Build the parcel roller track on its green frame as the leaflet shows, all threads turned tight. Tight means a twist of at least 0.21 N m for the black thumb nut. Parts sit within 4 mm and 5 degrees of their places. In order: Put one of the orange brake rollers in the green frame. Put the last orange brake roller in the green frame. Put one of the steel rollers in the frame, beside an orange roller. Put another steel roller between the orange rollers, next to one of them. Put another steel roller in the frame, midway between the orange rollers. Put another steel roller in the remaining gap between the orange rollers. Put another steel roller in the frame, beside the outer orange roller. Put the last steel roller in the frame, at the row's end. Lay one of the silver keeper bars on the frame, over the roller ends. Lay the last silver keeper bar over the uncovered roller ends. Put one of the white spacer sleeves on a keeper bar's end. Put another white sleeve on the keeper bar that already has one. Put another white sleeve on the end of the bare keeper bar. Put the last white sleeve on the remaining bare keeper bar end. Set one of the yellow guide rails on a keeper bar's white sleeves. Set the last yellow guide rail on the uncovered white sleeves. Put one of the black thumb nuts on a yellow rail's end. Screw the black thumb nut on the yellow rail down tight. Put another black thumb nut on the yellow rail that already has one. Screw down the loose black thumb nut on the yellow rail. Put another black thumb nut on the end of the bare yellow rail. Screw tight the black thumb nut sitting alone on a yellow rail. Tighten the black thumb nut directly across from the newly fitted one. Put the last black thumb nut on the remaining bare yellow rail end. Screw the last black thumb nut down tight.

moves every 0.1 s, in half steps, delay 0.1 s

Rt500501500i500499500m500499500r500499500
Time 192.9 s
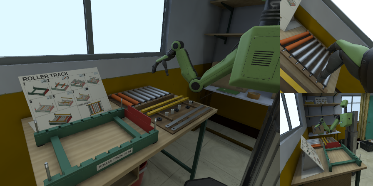C520 R538556512501600501418500557096t515488623i521606624m504606625r487607622e596565477

R504512512500504500500t500509501i500491501m500491500r500491500
R510532531502510499500t500512501i500487501m500488500r500488500
R520550551504516500500t500515501i500487501m500488500r500488500
R528560562506520499500t500513500i500488500m500488500r500488500
R533564566506520499500t500512500i500489500m500488500r500488500
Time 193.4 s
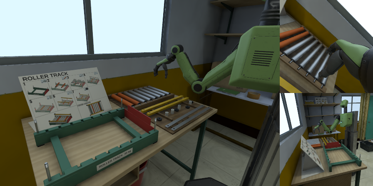C520 R541564520501600503423499564074t515503625i521591626m504593625r488593622e601568479

R537564566509520500500t500513500i500490500m500488500r500488500
R545564567509520500500t500505500i500495500r500493500
R549562567509518500500t501511499i500494499m500498499r500495500
R553560565511516499500t500501500i500496500m500496500r500496500
R556558563512516501500t500501500i500498500m500499500
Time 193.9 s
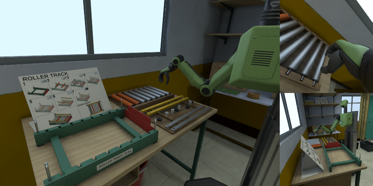C520 R552581538503599510436494577045t516519624i521577625m504580625r488579622e618574484

R558556562512516501500t501514497i500490498m500493499r500498500
R562552562513514500500t500501500i500499500m500498500
R566548560513512500500t500508499i500496500m500497500
R569546558513510500500t499493501i500504501m500501501
R574544558513510500500
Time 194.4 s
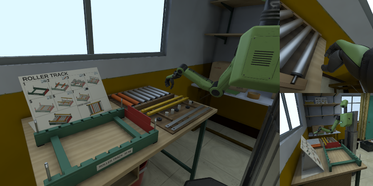C520 R569596555505598520447486583033t516525623i521572625m504575625r488576622e638575489

R577540556513508500500
R578534554513506500500
R581530554513504500500i500501500
R583526553513502500500
R586522552513500500500
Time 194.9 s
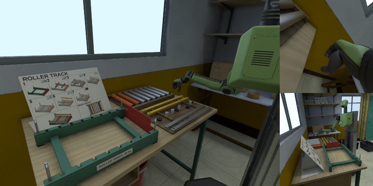C520 R590606571507594532452475584041t515519624i521575625m504575625r488576622e658571493

R587516549513498500500
R590510550513496500500
R591504547512494501500
R591498547512490501500
R591490544511486499500
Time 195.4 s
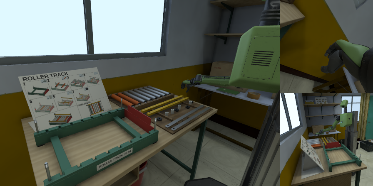C520 R614609585505590544449465578042t515519624i521575625m504575625r488576622e677560497

R591482542508482498500
R581474536504478498500
R572468530499476498500
R560462523495474498500
R547458516489472497500
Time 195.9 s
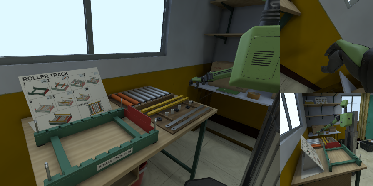C520 R636603595497588547434463565042t515519624i521575625m504575625r488576622e692538505

R533458507484472495500
R522460499481472494500
R512464493478474493500
R503466489475474491500
R496468484474476489500
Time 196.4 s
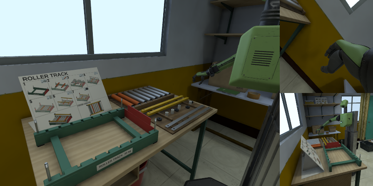C520 R643593595492595530417476551042t515519624i521575625m504575625r488576622e690514513

R490472481474480489500
R486474478474482489500
R485480476474484489500
R484484479478488489500
R487488484484490491500
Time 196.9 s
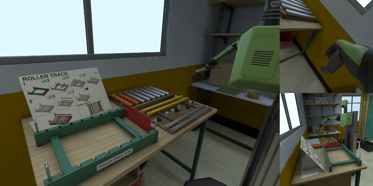C520 R640586589498600506408496538042t515519624i521575625m504575625r488576622e678500520

R492492489490494494500
hold
hold
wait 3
R502498499
hold
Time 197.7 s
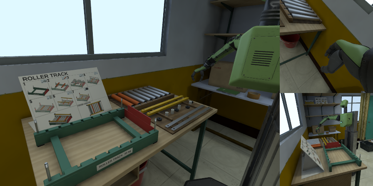C520 R639585587502600499406502535042t515519624i521575625m504575625r488576622e674498522

R500498500500500500500
hold
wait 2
B500500505
B500500514
B499500524
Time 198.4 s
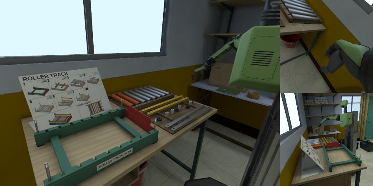C520 R638585587502600499406502534042t515519624i521575625m504575625r488576622e673498522

R497500499 B499500532
R496500497 B499500540
B499500548
R497498499 B499500556
R497498499 B499500562
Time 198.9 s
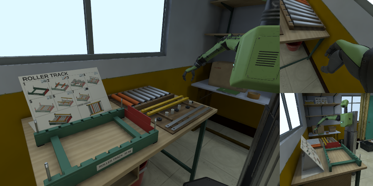C520 R614585585502600499402502522042t515519624i521575625m504575625r488576622e657498526

B499500567
B499500571
R499500498 B499500575
B498500579
B498500581
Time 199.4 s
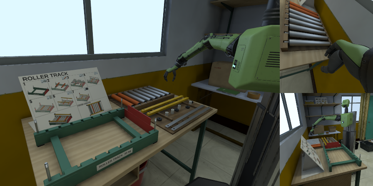C520 R566585573502600500400502496042t515519624i521575625m504575625r488576622e623498527

R499498498 B498500582
B498500581
B498500581
B499500579
B499500574
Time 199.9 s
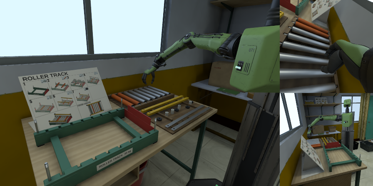C520 R517585544502600501406502466042t515519624i521575625m504575625r488576622e585498517

B499500570
B499500565
R503498501 B499500559
B498500553
R503500501 B499500546
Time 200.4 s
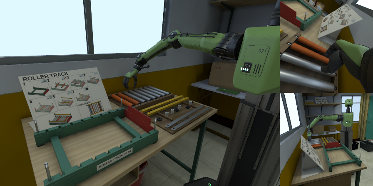C520 R483585508502600501418502443042t515519624i521575625m504575625r488576622e557498500

B499500537
R501500502 B499500528
B500500520
B500500511
R501500502
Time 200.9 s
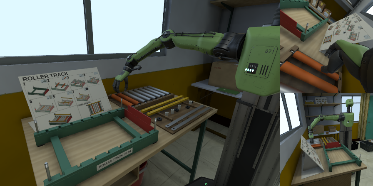C520 R471585487502600501426502432042t515519624i521575625m504575625r488576622e544498489

hold
hold
hold
hold
R504504507500502500500
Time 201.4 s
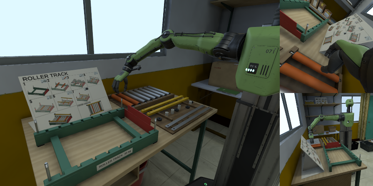C520 R471585487501600501427502432042t515519624i521575625m504575625r488576622e544498488

R508508516
R507506512
hold
hold
hold
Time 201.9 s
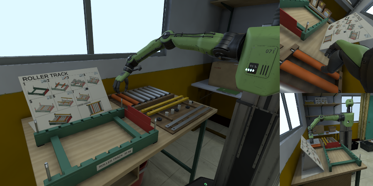C520 R472586489501600501426502433042t515519624i521575625m504575625r488576622e545499489

hold
hold
hold
R501500497
hold
hold
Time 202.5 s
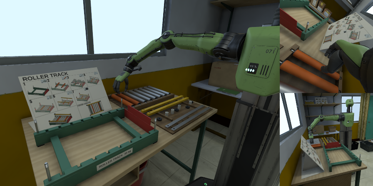C520 R472586489502600501426502433042t515519624i521575625m504575625r488576622e545499489

R500500500
R500504500
R500516500e500518500
R500532500e500534500
R498546501e501542502
R498554501e501546502
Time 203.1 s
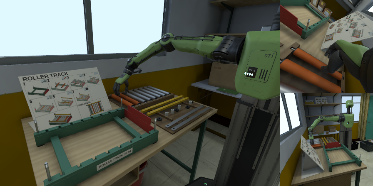C520 R472591489501600501426502433042t515519624i521575625m504575625r488576622e545503489

R500556500e501546502
R498548501e501544502
R497536499e500542500
R497520499e499528498
hold
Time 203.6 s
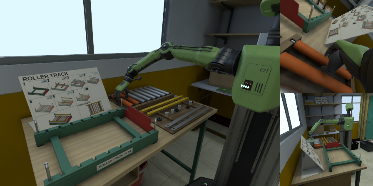C520 R472604489501600501426502433042t515519624i521575625m504575625r488576622e545515489

hold
R502498499
hold
Ri500499500m500499500r500499500
Rt500504500i500495500m500495500r500495500
Rm500495500r500495500
Rt500504500i500495500m500495500r500495500
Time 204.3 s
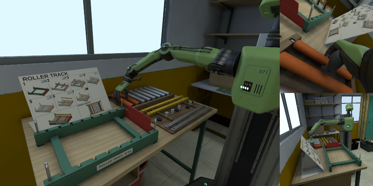C520 R472604489501600501426502433039t515520624i521574625m504574626r488574622e545516489

Rt500503500i500495500m500495500r500495500
Rt500503500i500495500m500495500r500495500
Rt500503500i500498500m500499500r500495500
Rt501508499i500495499m500497499r500495500
Rt502524493i499487496m500493497r500496499
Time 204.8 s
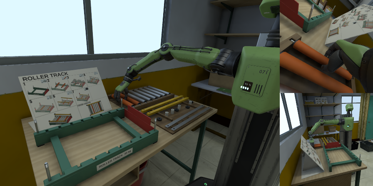C520 R472604489501600501426502433029t515524624i521567626m504568626r487567622e545516489

Rt504538484i499479492m500489495r500493498
Rt504540482i499478491m500488495r501492497
Rt505540482i500477491m501487495
hold
Rr500493498
Rt504540482
hold
R500496500
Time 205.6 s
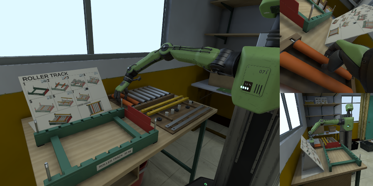C520 R472604489501600501426502433026t516526624i522566625m505566625r487566622e545517489

R500488500e501488502
R500474500e501474502
R502462499e501462502
R502450499e500458500
R501442497e499454498
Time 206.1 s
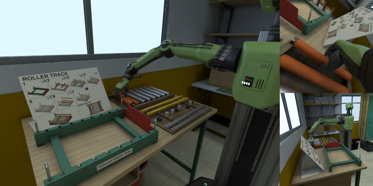C520 R472598489502600501426502433026t517525624i523566625m505566625r487565622e545512489

R499442498e499454498
R502450499e499456498
R504450498e500456500
R504452498e500456500
R502450499e500456500
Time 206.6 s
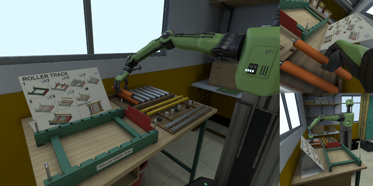C520 R471584489502600500426502432025t517525624i523566625m505566625r487565622e545499489

R502450499e500456500
R504450498e500456500
R504452498e500456500
R504450498t502540481m500488496r501493498e500456500
R504452498e500456500
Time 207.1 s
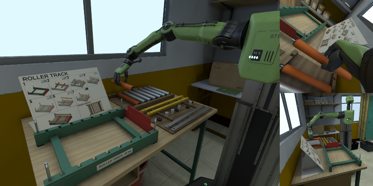C520 R471572489502600500426502432025t517525624i523566625m505566625r487565622e545486489

R502452499e500456500
R502452499e500456500
R504458498e501458502
R504468498e501462502
R502480499e501478502
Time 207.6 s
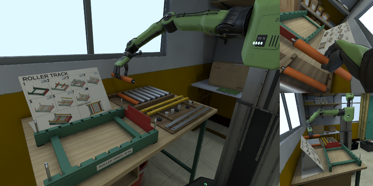C520 R472560489502600501426502433025t517526624i523566625m504566625r488565622e545474489

hold
hold
Rt501540482
hold
hold
R491492475
